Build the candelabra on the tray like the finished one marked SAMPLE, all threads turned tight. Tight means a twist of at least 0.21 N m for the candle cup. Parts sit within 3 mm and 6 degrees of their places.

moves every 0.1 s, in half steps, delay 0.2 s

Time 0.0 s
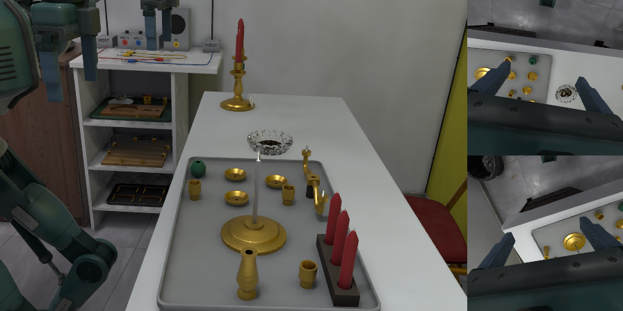C524 R438550420500600500514500599110e390508364 L457548513500600500514500599110e431506582

hold
B505500497
B517501489
B533502479
B546502471
B553502467
B552502468
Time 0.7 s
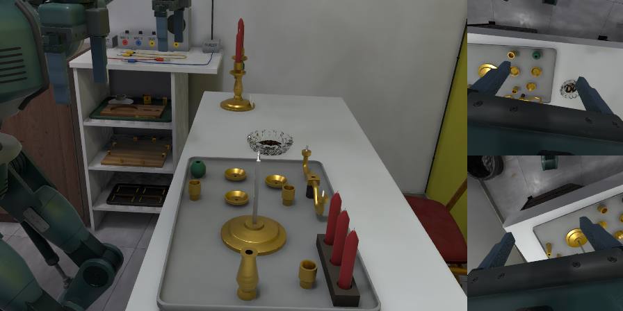C524 R446550414500600500520500598110e395508361 L470548506500600500520500598110e449506577

B544502472
B531501480
B514501490
hold
hold
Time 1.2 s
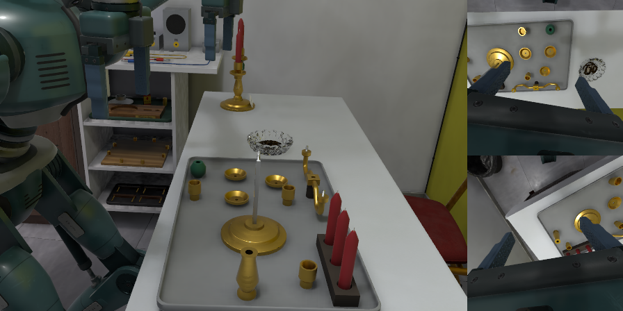C524 R461551404499600500528500596110e404508355 L493548493500600500528500596110e476506566

hold
hold
hold
hold
R518512496500516500460 L496518525500488500500
R536528493499532498460 L494538549500476500500
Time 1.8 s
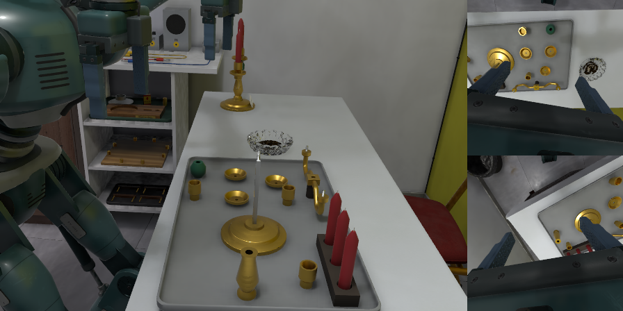C524 R460550404500600500528500596110e404508355 L492548493500600500528500596110e477506566

R547540494499538498460 L494554566500472500500
R550548490500538500460 L492562571500474500500
R553554489500538500460 L491560563501474502500
R557558488500538500466e536506512 L493552551501474502500
R557558488500538500500 L496530529500484500500
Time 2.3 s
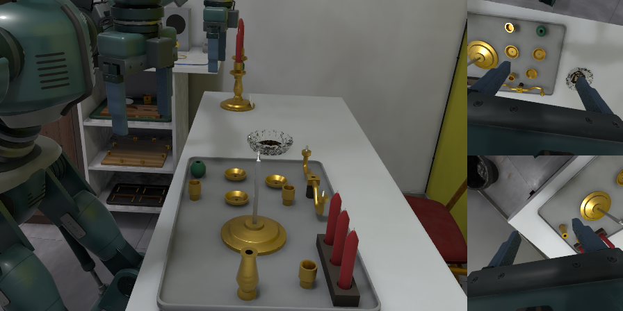C524 R469558402500600500552500585082e409509357 L490559506500600500510500600110e472514579

R555558488499538498500
R553560489501538497500
R555560488502538499500
R556558490500536500500
R554558491500536500500
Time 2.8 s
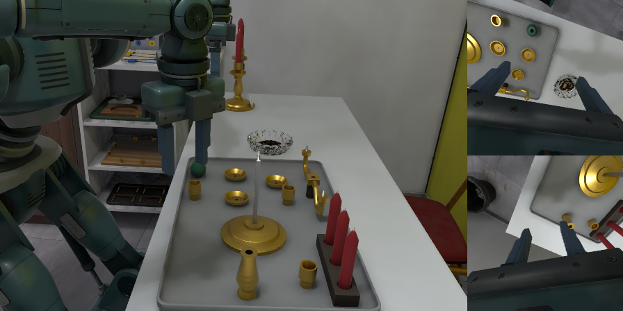C524 R485576399500600500582500558048e422514361 L489566513500600500498500600110e469520585

R553560489499538498500
R553560489499538498500e540522524 L500500500
R550560490500538500500e541524525
R546556492502538499500e539526524
R538552493501538497500e530526519
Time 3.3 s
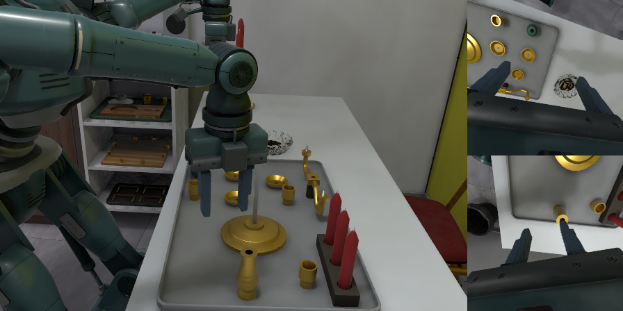C524 R500593396499600500597501526048e435521367 L489566513500600500498500600110e469520585

R528544494499534498500
R514524497500520500500
hold
hold
R498500501
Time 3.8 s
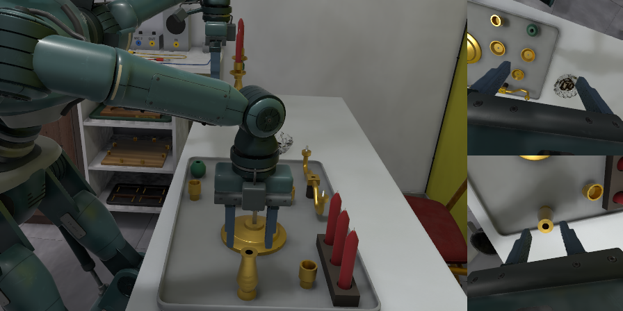C524 R507604394500600500600500499048e440526370 L489566513500600500498500600110e469520585

R500504500
R500516500
R500528500
R499530498
R499526498
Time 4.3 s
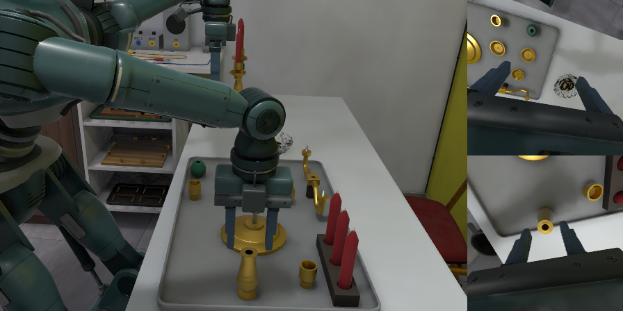C524 R507606394500600500600500499048e440527370 L489566513500600500498500600110e469520585

R500514500
hold
hold
R500500500
R500500500500500500474
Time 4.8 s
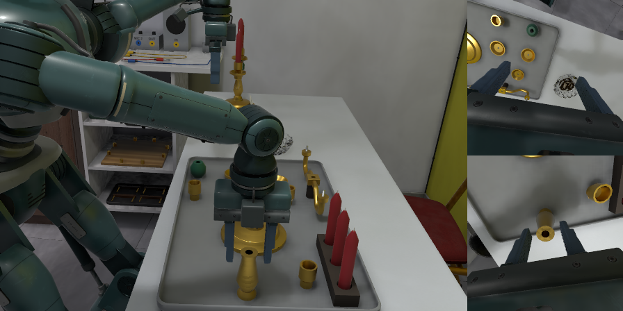C524 R507610394500600500600500499048e441529370 L489566513500600500498500600110e469520585

hold
hold
hold
hold
hold
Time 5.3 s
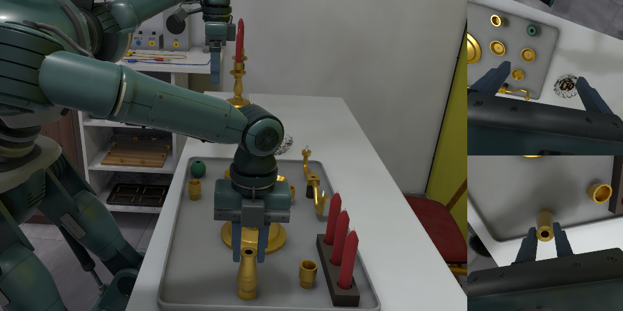C524 R507610394500600500600500499027e441529370 L489566513500600500498500600110e469520585

R500496500499502498493
R499472504499504498504
R502442512500508500500
R503418526500512500500
R503410537500514500500
R502408546500516500500
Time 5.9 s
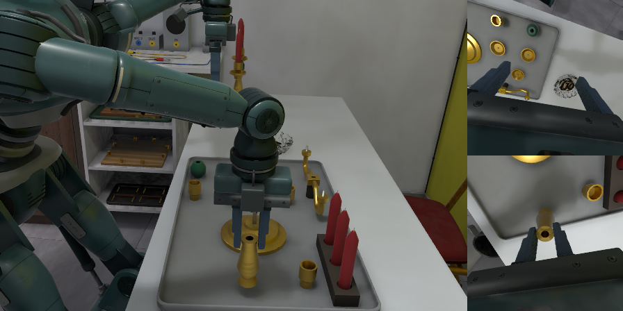C524 R508600397500600500600500493027e440524371 L489566513500600500498500600110e469520585

R503408550500516500500e505450530
R504410552500516500500e507450536
R505412554500516500500
R504414558500514500500
R504418563500514500500
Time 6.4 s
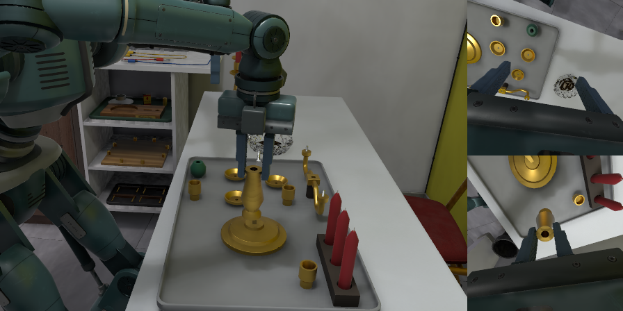C524 R509575410500600500598500478027e441511379 L489566513500600500498500600110e469520585

R504426569500516500500
R505436573500516500500
R506456570500514500500
R505474562500514500500
R503488537
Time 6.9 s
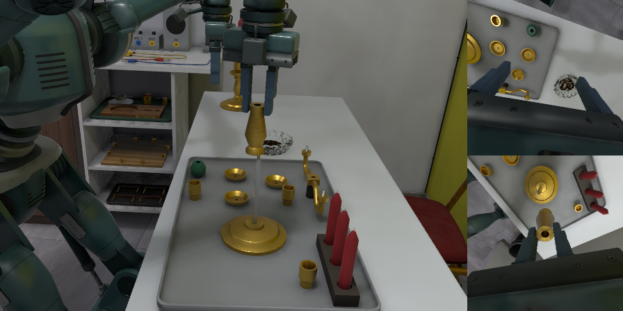C524 R510558427500600500594500466027e444504390 L489566513500600500498500600110e469520585

hold
R500500500
hold
hold
hold
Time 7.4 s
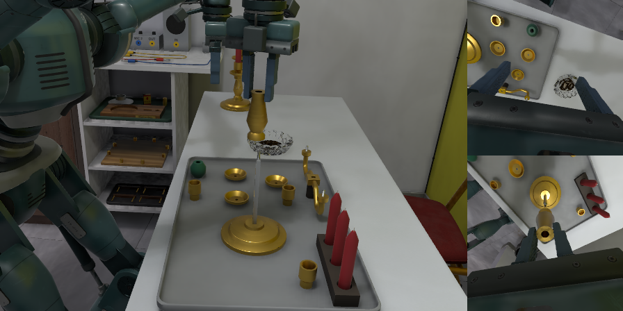C524 R511556433500600500592500461027e446503396 L489566513500600500498500600110e469520585

R507522508
R512544517e516514514
R511544513500502500500e512512510
R504530505
R500522500
R499520498
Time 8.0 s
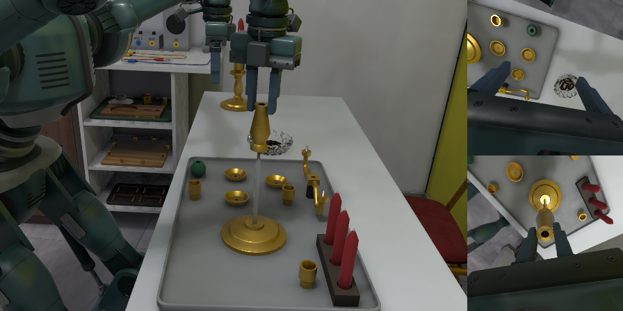C524 R513564436500600500592500460027e448506397 L489566513500600500498500600110e469520585

R500522500
R500526500
R500540500
R500556500
R500566500
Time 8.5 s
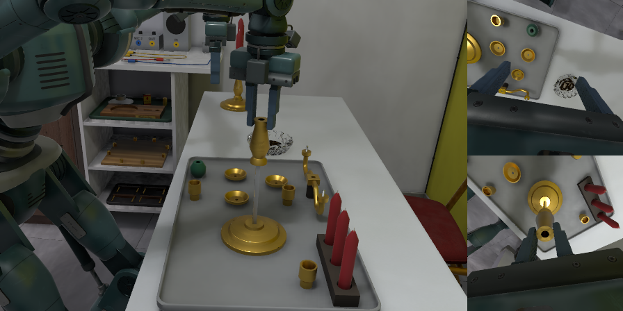C524 R513570436500600500592500460027e449508396 L489566513500600500498500600110e469520585

R502566499
R502566499
R500568500
R502568499e509526501
R502564499e510526503
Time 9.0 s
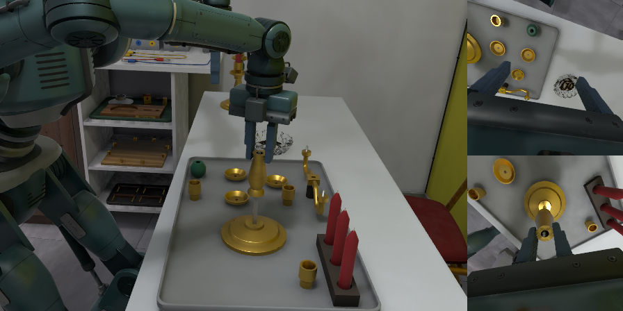C524 R513590436500600500592500460026e453518395 L489566513500600500498500600110e469520585

R501548497e510522505
R501528497
R502512499
hold
hold
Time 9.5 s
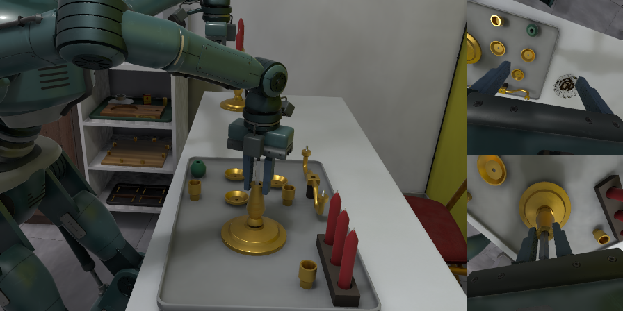C524 R513603436500600500592500460026e454522395 L489566513500600500498500600110e469520585

R502502499500500500540
R502502499500500500540
R500502500500500500540
R500500500500500500537
hold
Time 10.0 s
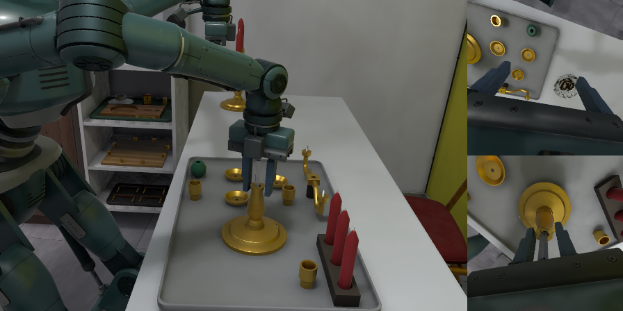C524 R513603436500600500592500460042e455522396 L489566513500600500498500600110e469520585

hold
hold
hold
hold
hold
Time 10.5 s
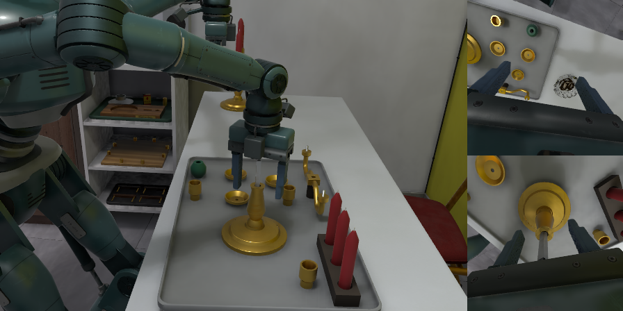C524 R513603436500600500592500460074e455522396 L489566513500600500498500600110e469520585

R500496500
R499474503
R497452510
R488456536
R481480566
R478510580
R478536580
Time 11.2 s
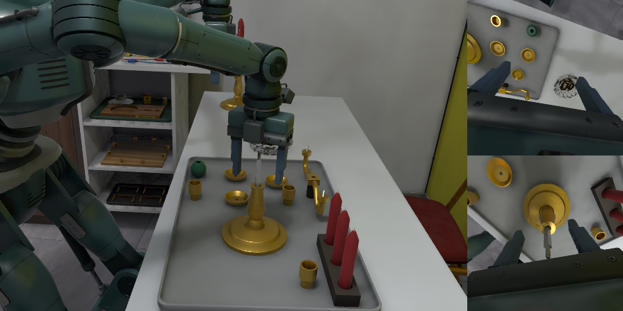C524 R511595441500600500592500460074e454518399 L489566513500600500498500600110e469520585

R480558573
R483570566
R486576556
R488574549
R490568542e511534541
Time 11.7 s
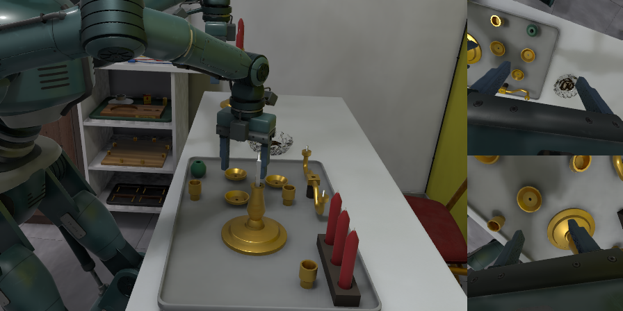C524 R506606460500600500592500461074e458523409 L489566513500600500498500600110e469520585

R493554532
R495530517
R498510505
hold
hold
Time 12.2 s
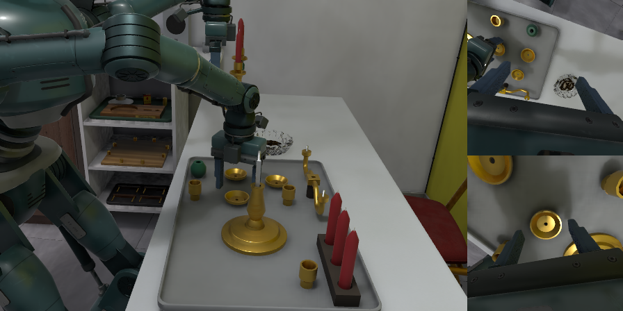C524 R504622469500600500592500460074e461532418 L489566513500600500498500600110e469520585

R502512499e502518495
R503526497e504532492
R501530497e503530497
R500522500
R500512500
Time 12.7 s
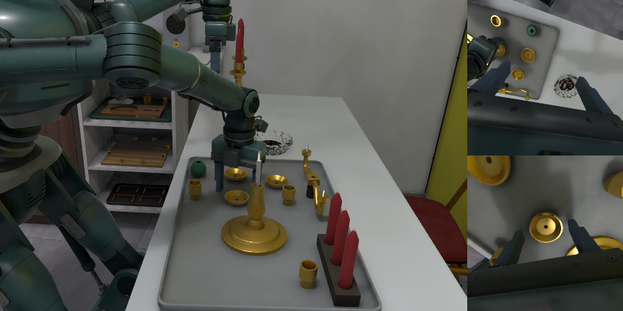C524 R504625469500600500592500461074e462537417 L489566513500600500498500600110e469520585

hold
hold
hold
R500500500500500500476 L500500500500500500460
L500500500500500500460
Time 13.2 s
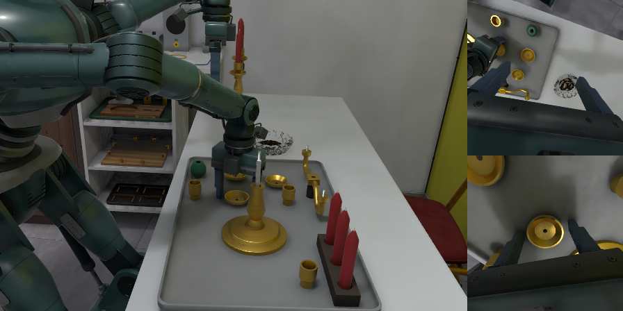C524 R504628469500600500592500461074e462538417 L489566513500600500498500600110e469520585

L500500500500500500460
L500500500500500500460
L500500500500500500461
hold
R500500500500500500494
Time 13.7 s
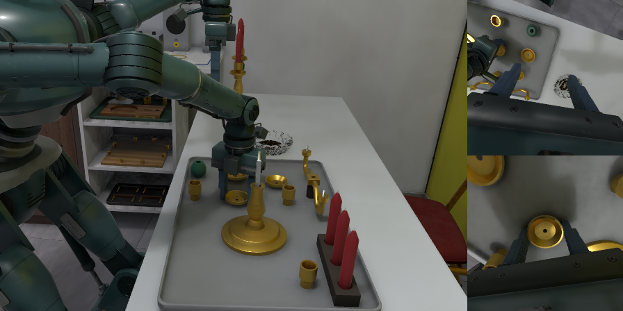C524 R504628469500600500592500461054e462538417 L489566513500600500498500600073e469520585

hold
hold
hold
L509504495500492500500
L523512487500476500500e511490483
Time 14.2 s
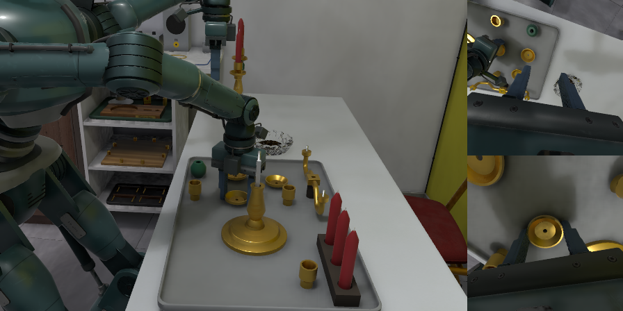C524 R504628469500600500592500461054e462538417 L489566513500600500498500600048e469520585

L537522478500466500500e518488474
L544530475500464500500
R495490491 L547538472500464500500
R483470476 L549542472500464500500
R467458457 L550542469500462500500
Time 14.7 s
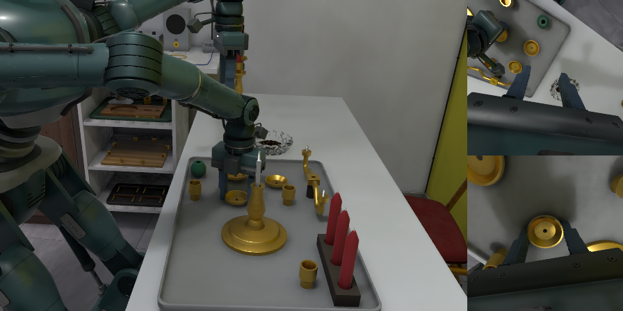C524 R504627468500600500592500461054e462537416 L499573507500600500469500595048e474518578

R452460439 L550544469501464497500
R443464425 L552544468499464498500
R439466420498500501500 L553544470499464498500e527506458
R437466421 L551544471499464498500e526506454
R437468419 L550544469499464498500
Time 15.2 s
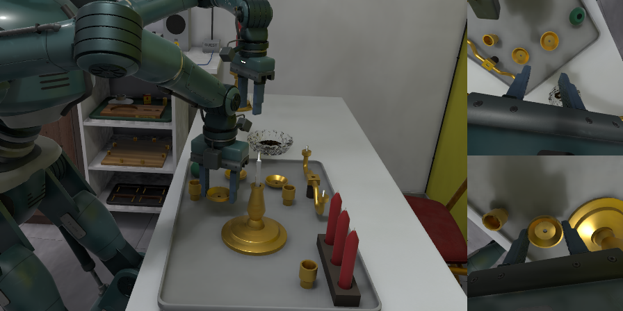C524 R491616452500600500592500461054e455523397 L513585499500600500438500579048e483520567

R437470419e445458424 L552542468500464500500
R438468418 L553542470500464500500
R438468418 L553542470499464498500
R438468418e424488419 L552542468499464498500
R443472425e423504422 L554540468499464498500
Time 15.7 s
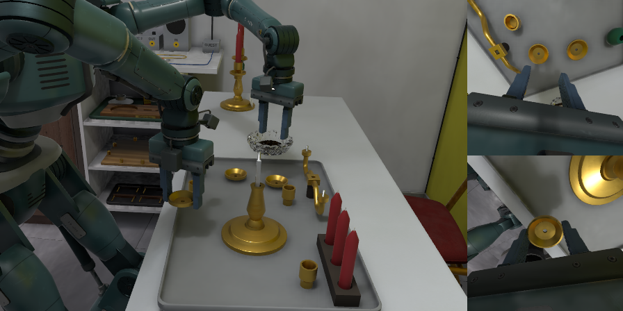C524 R473607430500600500592500460054e439513376 L528596490500600500415500553048e490525553

R451476435e427510433 L554540468500464500500
R467482455498500501500e448514455 L553538470500464500500
R486492479 L551536471499464498500
L545532473499464498500
L538526476499464498500
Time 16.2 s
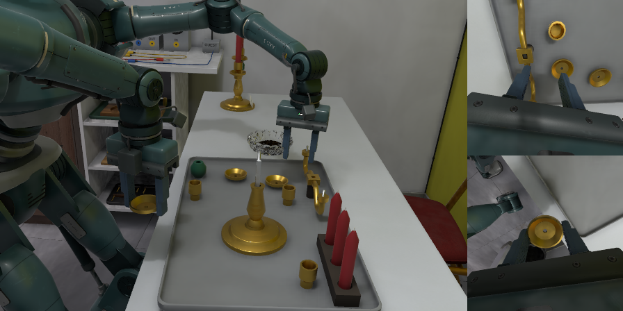C524 R462602417500600500592500460054e424514361 L541606482499600500403499524048e494532540

R500500500 L526516484499472498500
L512506493500486500500
hold
R500500500 L500500500
hold
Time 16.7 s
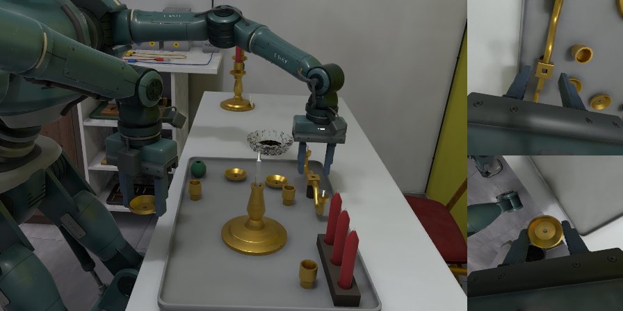C524 R462602417500600500592500460054e423515361 L548611478499600500400499501048e495538528

L500508500
L502520499
L502528499
L500528500500498500500
L500518500
L500508500
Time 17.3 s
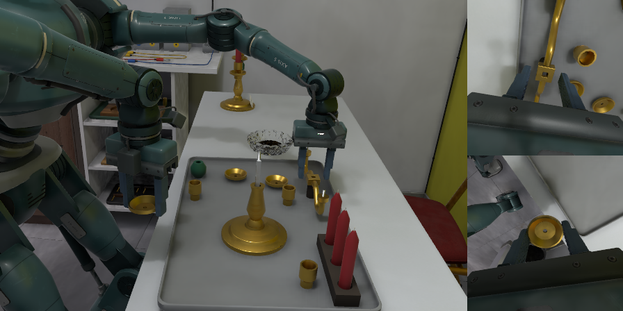C524 R462602417500600500592500460054e423515361 L548615478499600500400499501048e495541527

hold
hold
hold
L500500500500500500473
hold
hold
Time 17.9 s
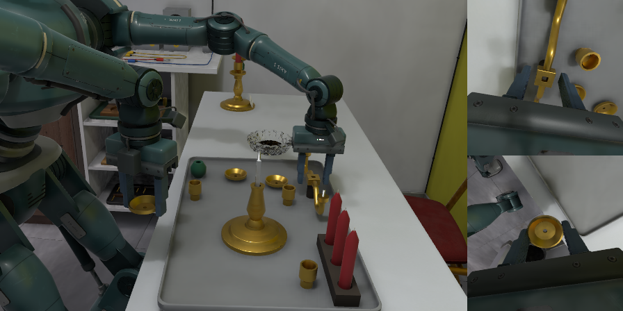C524 R462602417500600500592500460054e423515361 L548617478500600500400500500048e495542526

hold
hold
hold
L499484498
L499458496500500500490
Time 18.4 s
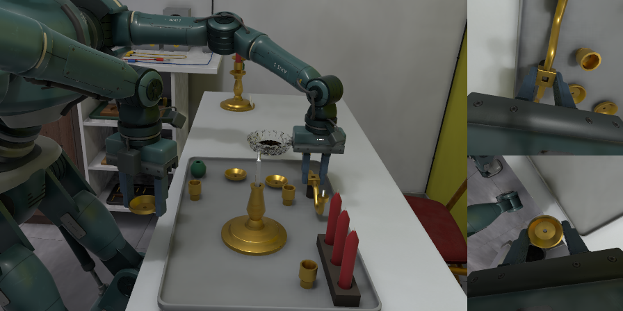C524 R462602417500600500592500460054e423515361 L548617478500600500400500500028e495542526

L492434484
L483422464
L475422449
L470426441
L466430436500498500500
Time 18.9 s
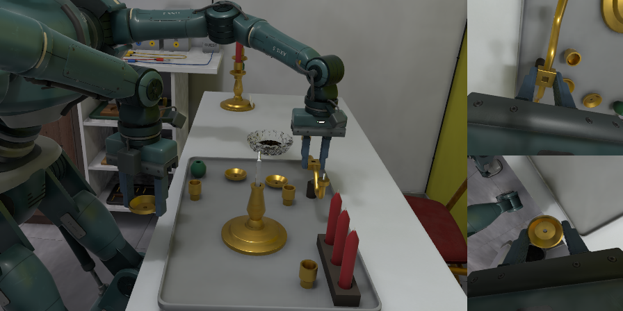C524 R462602417500600500592500460054e423515361 L545601471500600500400500500028e494534525

L465432434
L463434433
L459438434e482464456
L452442437
L442448440
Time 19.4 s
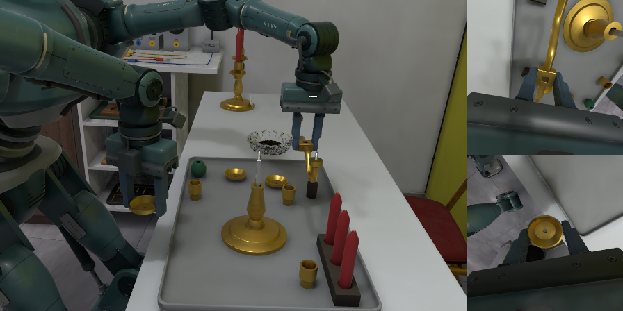C524 R462602417500600500592500460054e423515361 L535584453500600500400500499028e490524514

L433456445
L427464452
L426474461
L430486472
L451494484
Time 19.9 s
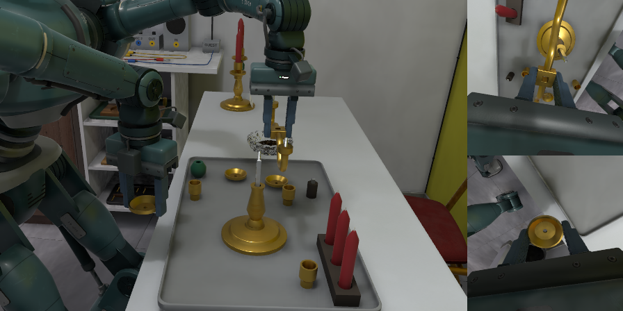C524 R462602417500600500592500460054e423515361 L516573440500600500400500499028e486516508

L479496495500498500500
hold
hold
L509522497
L516544492
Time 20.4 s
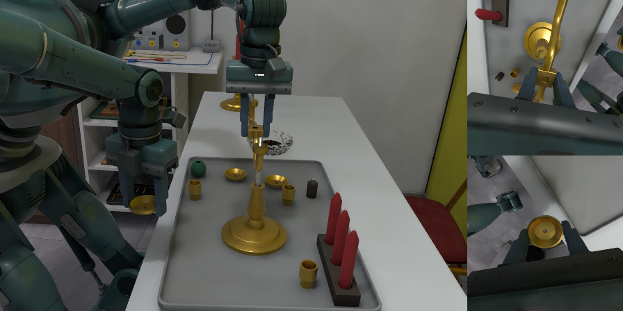C524 R462602417500600500592500460054e423515361 L510573438500600500400500498028e486514508

L512542493500502500500
L506526498
L500518500
L500518500
L500520500
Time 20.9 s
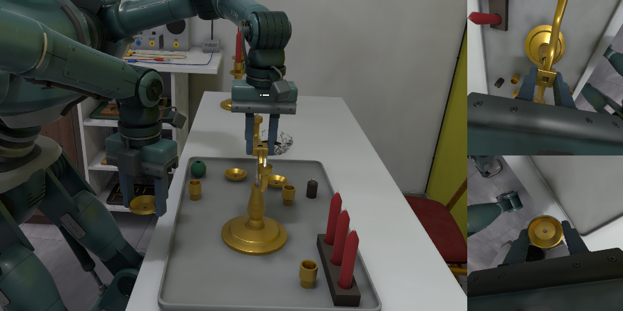C524 R462602417500600500592500460054e423515361 L512582436500600500400500499028e487520507

L498520501
L498528501
L500538500
L500544500
L500540500
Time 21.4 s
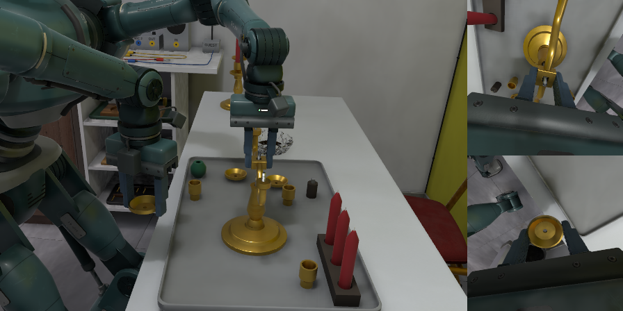C524 R462602416500600500592500460054e423515361 L512590436500600500400500499028e488524506

L500532500
L500520500e499504498
Le499500498
L500502500
hold
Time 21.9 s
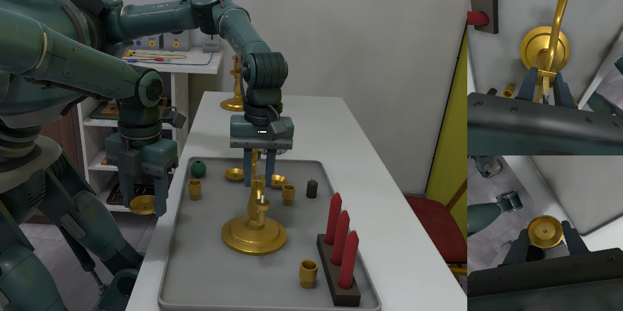C524 R462602417500600500592500460054e423515361 L512598436500600500400500499028e488527506

hold
L500504500500500500532
hold
hold
hold
hold
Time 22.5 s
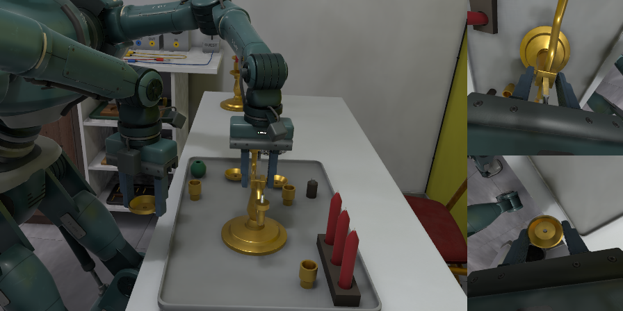C524 R462602417500600500592500460054e423515361 L512598436500600500400500499042e489527506

hold
L500498500
hold
L499484503500496500500
L499460503500492500500
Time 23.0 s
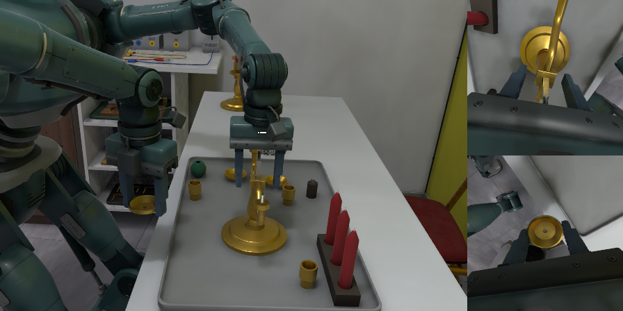C524 R462602417500600500592500460054e423515361 L512598436500600500400500499060e489527506

L492444513500482500500
L484442531500472500500
L475448549500466500500e499446556
L471458560500464500500e496446565
L466472565500464500500
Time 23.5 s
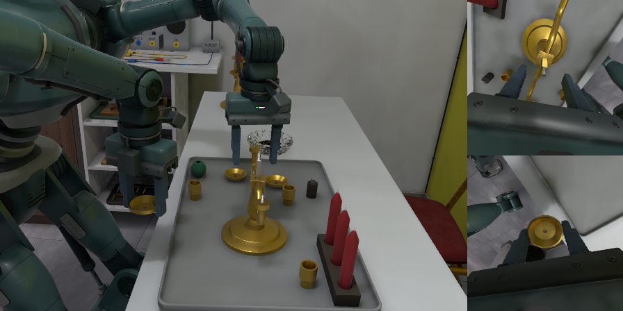C524 R462602417500600500592500460054e423515361 L509585443500600500402500479060e488517514

L463486569500464500500
L464500571501464502500
L463516569501466502500
L464528566500464500500
L466536565500464500500
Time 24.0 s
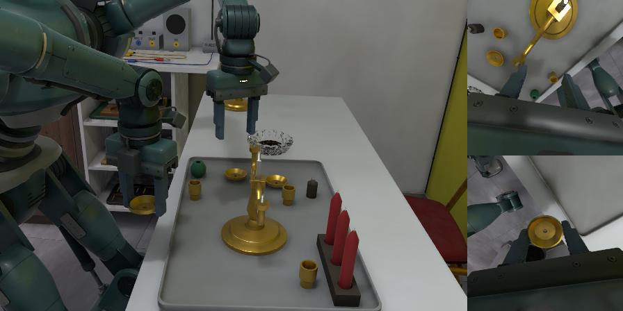C524 R462602417500600500592500460054e423515361 L499583461500600500415500448060e487508533

L467542563501464502500
L469544560501464502500
L468548558502464499500e492498537
L470548558502466499500e492502537
L472548557500466500500e500526547
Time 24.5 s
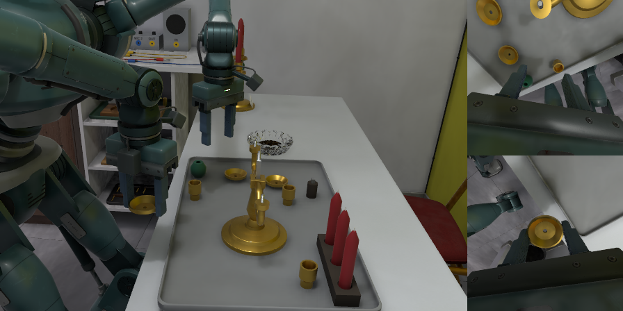C524 R462602417500600500592500460054e423515361 L491594479500600500437500422060e485508547

L472550557500464500500e506548557
L471550555500464500500e505558560
L472550553500464500500e500560558
L475546547500464500500e495550551
L479538542501464502500e492544543
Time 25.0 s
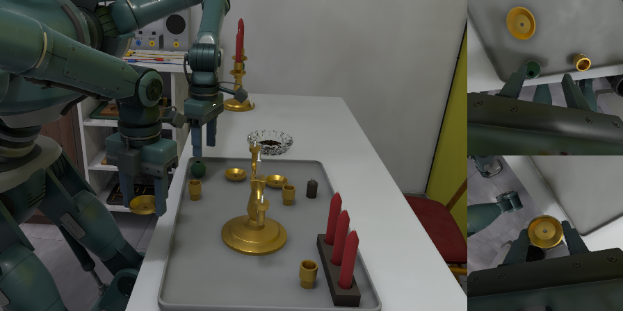C524 R462602417500600500592500460054e423515361 L483606492500600500463500407060e485516558

L485526529501472502500e494534530
L494512513502486499500e498518513
L499504503e501504502
L499500498500500500500
hold
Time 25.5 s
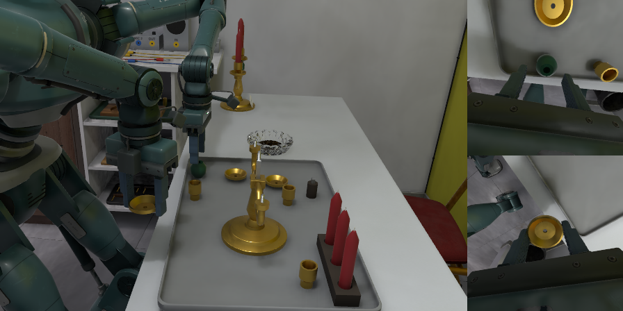C524 R462602417500600500592500460054e423515361 L480614500500600500486500401060e484527568

L502508499
L502528499
L502538499e509538495
L502538499e508542497
L502532499
